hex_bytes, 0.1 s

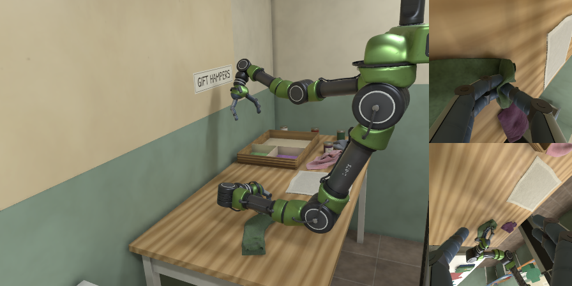R 132 367 1646, 25 88 -40, 97 -21 16, 100, tips 0 -59 146, 12 57 147, -12 58 147. L 162 675 1246, 52 77 37, 63 -64 44, 0, tips 0 8 146, 12 -5 147, -12 -5 147. Base. Camera 1500, -2 29 96, 100 8 0

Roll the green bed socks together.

8008008008008008003498008008008008008008008008008057F681A8568027F8FFF800800800800800800800800800800800800
